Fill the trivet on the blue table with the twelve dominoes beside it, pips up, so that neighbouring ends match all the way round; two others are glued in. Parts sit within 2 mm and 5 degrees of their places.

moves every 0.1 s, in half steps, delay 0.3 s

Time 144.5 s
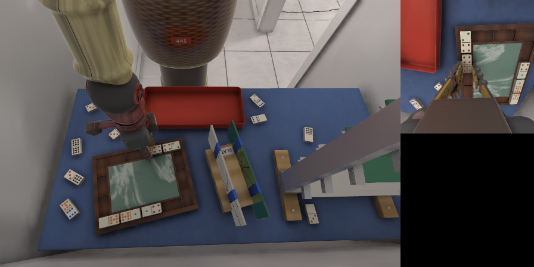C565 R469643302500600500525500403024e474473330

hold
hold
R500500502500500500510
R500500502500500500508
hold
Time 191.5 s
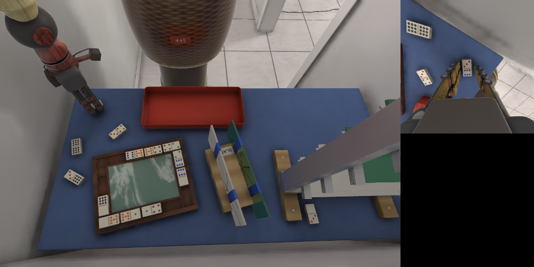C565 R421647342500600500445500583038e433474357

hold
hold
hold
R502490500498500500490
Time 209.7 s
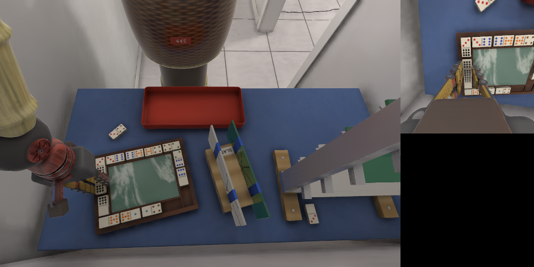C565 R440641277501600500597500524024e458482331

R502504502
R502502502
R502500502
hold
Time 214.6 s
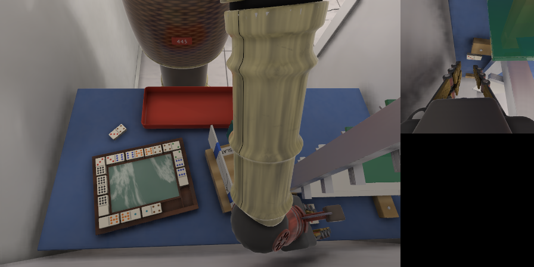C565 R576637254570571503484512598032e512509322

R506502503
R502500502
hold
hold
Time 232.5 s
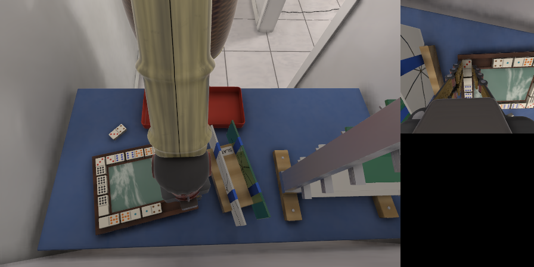C565 R497644270500600500403500476024e494488332

R498498502
hold
hold
hold
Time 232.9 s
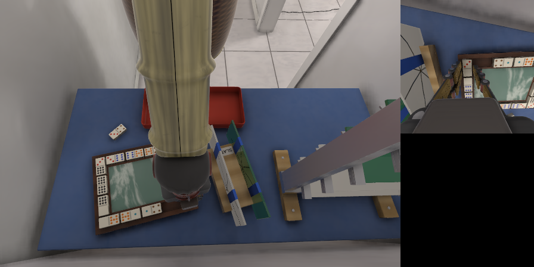C565 R497644270500600500403500476032e494488332

hold
R500490502500500500507
R498484502
R496476503
R491472511500504500500
R475470521500512500500
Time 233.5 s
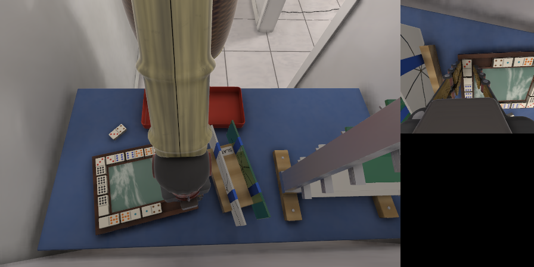C565 R497643270500600500403500476032e494488332

R457474537500520500500
R437482557500532498500
R418490573500542498500
R407496583500548500500
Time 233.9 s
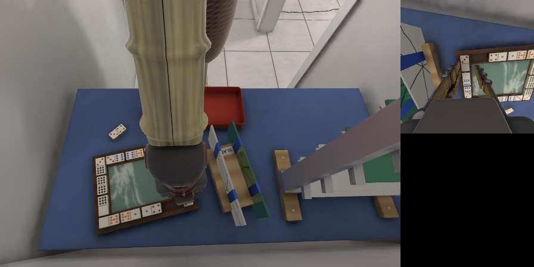C565 R493638274500600500401500483039e491482335

R402496589500550500500
R400498588502550500500e441484535
R400498588502552500500e441488535
R402500589502552502500e441492535
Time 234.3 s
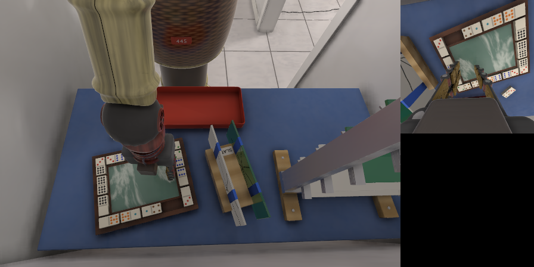C565 R475637290501600499401501515039e480476342

R405500587502550502500
R414506580502544502500
R425510567500538502500
R446512548500528502500
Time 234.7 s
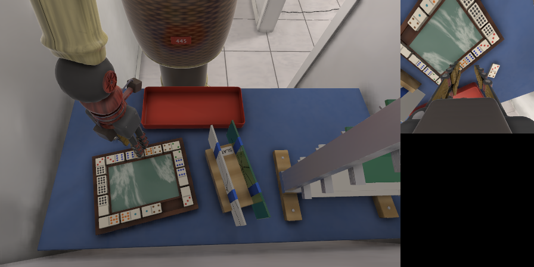C565 R456637308501600499413501549039e468472351

R468512532502518500500
R486508516502510500500
R495506505
R500502502
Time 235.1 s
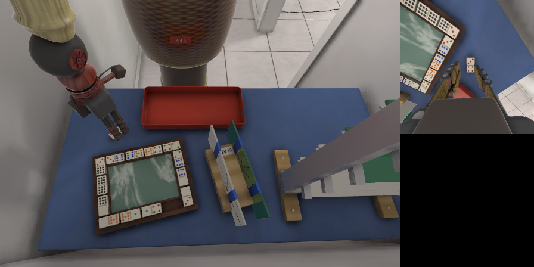C565 R444640318501600499425501566039e459473355

R502500502
hold
hold
hold
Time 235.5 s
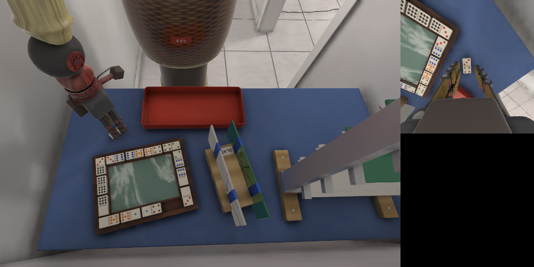C565 R443641319501600500426501568039e458474355

hold
R504496500
hold
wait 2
R502502500
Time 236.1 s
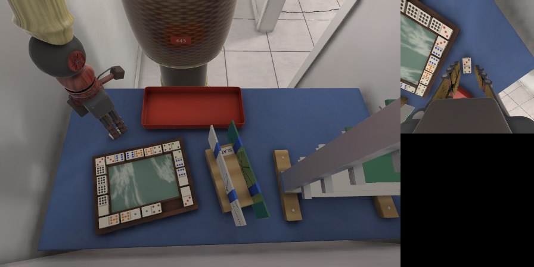C565 R443641319500600500426501568039e459474354

R502508500
R504514502
R504516502
R504516502
R502512500500500502478
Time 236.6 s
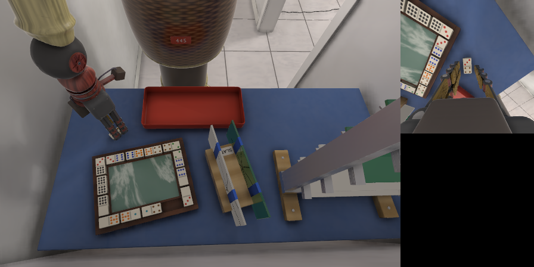C565 R443642319500600500426501567039e458476354

R500506502
R502502502
hold
hold
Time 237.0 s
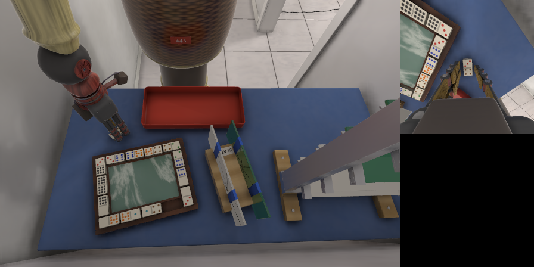C565 R444646319500600500426500567039e458478352

hold
hold
hold
hold
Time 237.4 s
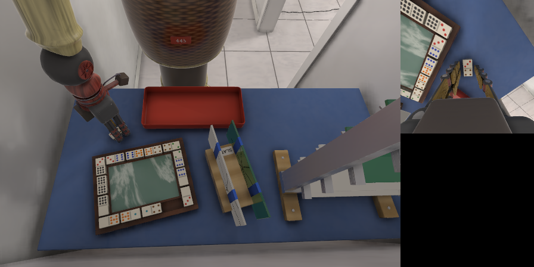C565 R444646319500600500426500567038e458479352

hold
hold
R500490502
R500482502500498500490
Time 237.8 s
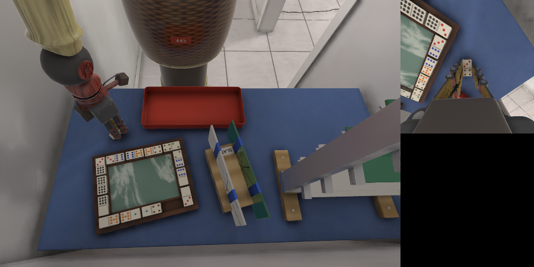C565 R444646319500600500426500567024e458479352

R502470500
R506464499500494500500
R514458488500482500500
R523460479500466500500
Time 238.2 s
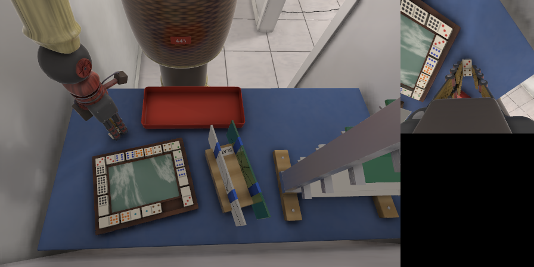C565 R444644319500600500426500567024e459476353

R535468460500446500500
R547478447500426500500
R555486432500412500500
R561494431500404500500
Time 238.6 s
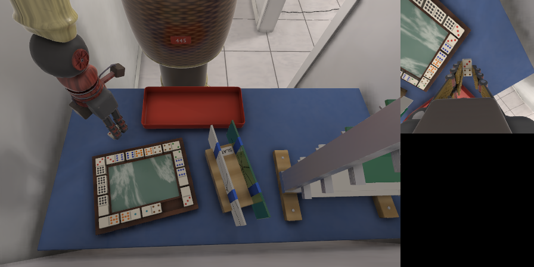C565 R448637314500600500413500548024e463471354

R561496427500400500500
R561496429500398498500
R561494429498398498500
R561496429498400500500
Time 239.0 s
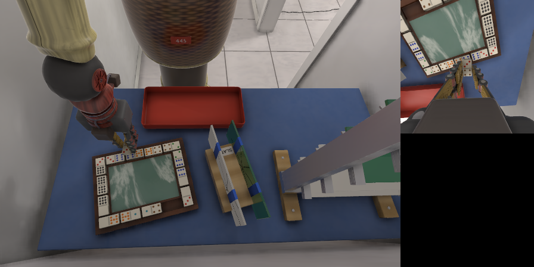C565 R459635300499600500401499485024e471473347

R561496429498400500500
R561496429498400500500
R559496429498400498500
R559496431498402500500
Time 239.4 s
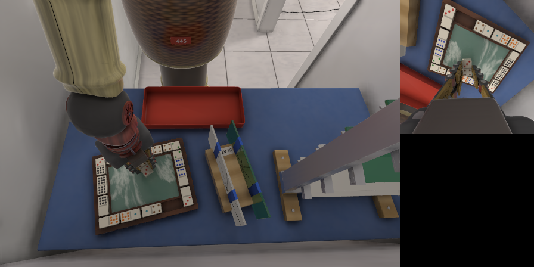C565 R472635285499600500435500424024e479477340

R552498438498412500500
R543500449498426500500
R528506465498448498500
R519510480498468498500
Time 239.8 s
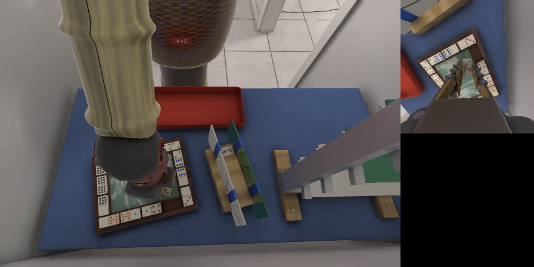C565 R484635270499600500497500400024e486482334

R507512493498486500500
R502510498
R498510502500500500500
R498506502
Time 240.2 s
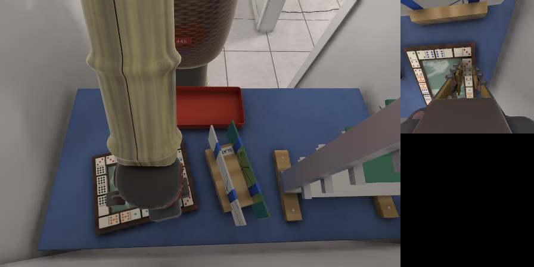C565 R488638265500600500524500403024e488486331

R498502502
hold
hold
hold
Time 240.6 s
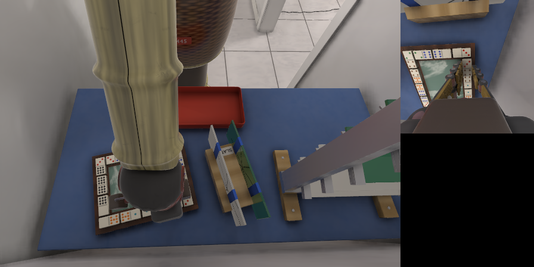C565 R488640265500600500524500403024e488487331

hold
hold
hold
R496498501
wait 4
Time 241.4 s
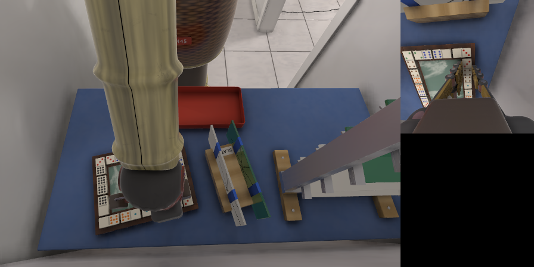C565 R488640265500600500524500403024e488488331

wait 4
R500498502
R498502502
R498506502500498500500
R498508502
R500508502
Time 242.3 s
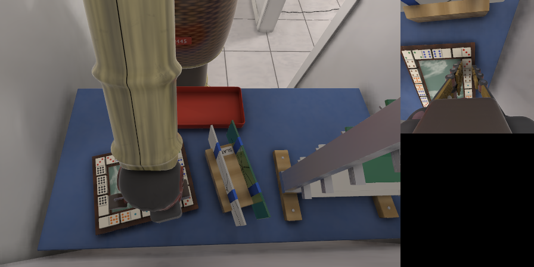C565 R488640265500600500524500403024e488488330

R500506502
R500504502
R498502502
R498502502
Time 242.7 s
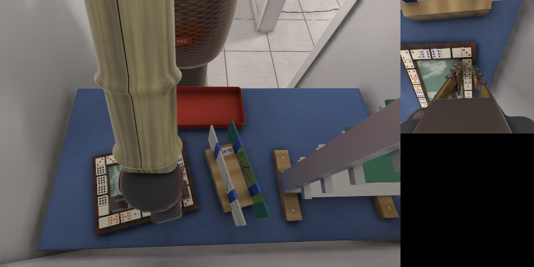C565 R488642265500600500525500403024e488490330

hold
hold
R500498502500500500510
R500498502500500500508
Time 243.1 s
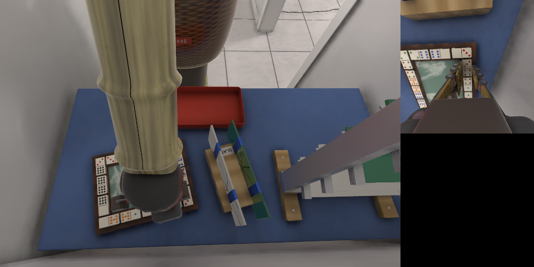C565 R488644265500600500525500403024e488491329

hold
hold
hold
Re501512504
hold
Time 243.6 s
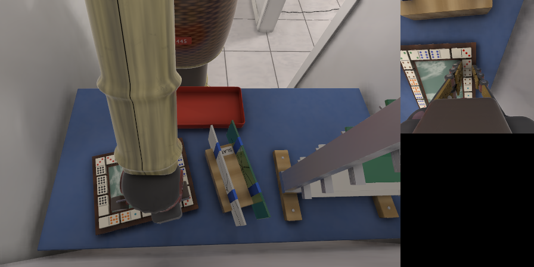C565 R488644265500600500525500403032e488491329

hold
hold
hold
R498490502500500500508
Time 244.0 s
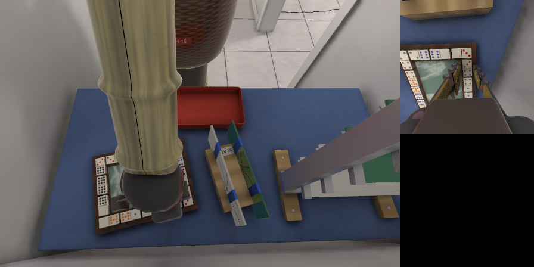C565 R488644265500600500525500403032e488491330

R500484504
R499472508
R500462516500500500540
R499450528500500500540
R501444544500500500540
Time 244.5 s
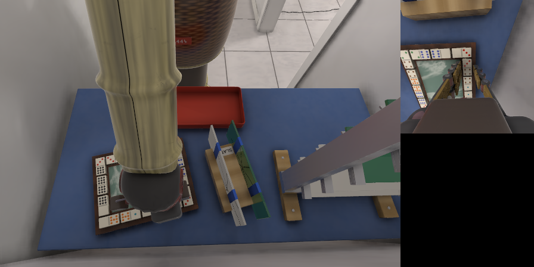C565 R488641265500600500525500403033e488489331

R501440561500500500540
R501436571500500500536
R500436579
R500436579
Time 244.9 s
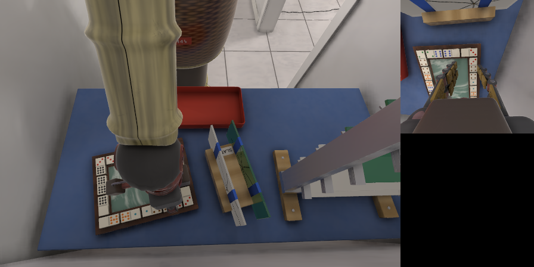C565 R488631273500600499525499403062e488477338

R500438579
R501442577
R499450570
R499458558e501464544
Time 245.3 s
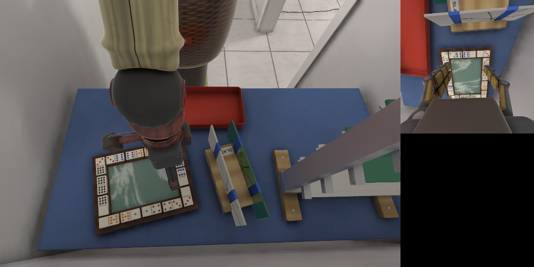C565 R488618289500600499525499403089e489463350

R499468544e500478532
R500478530e500488518
R500488514e500494504
Re500502496
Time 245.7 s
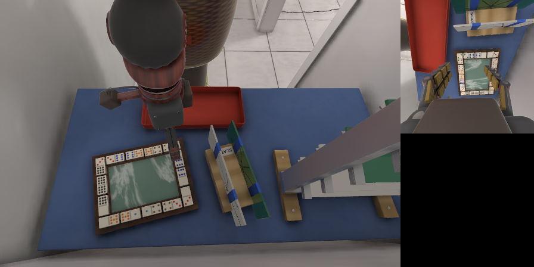C565 R488610301500600499525499403089e489454360

hold
hold
hold
R498496504
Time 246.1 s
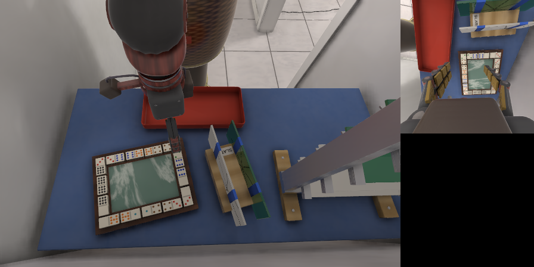C565 R489609302500600500525500403089e489453362

hold
hold
hold
hold
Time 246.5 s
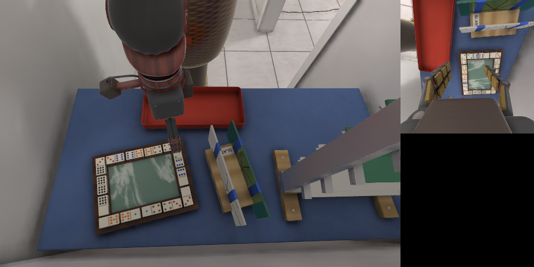C565 R489609302500600500525500403089e489453362

hold
hold
hold
hold
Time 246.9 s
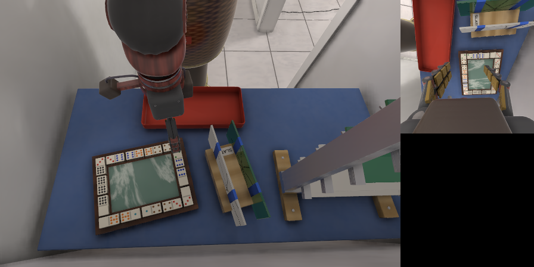C565 R489609302500600500525500403089e489453362

hold
hold
hold
hold
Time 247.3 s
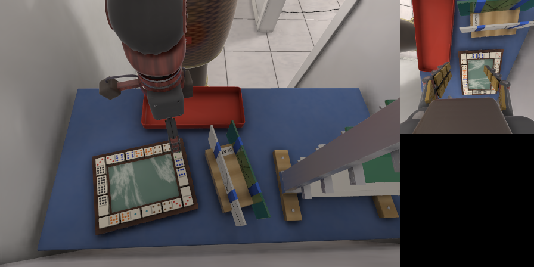C565 R489609302500600500525500403089e489453362

done
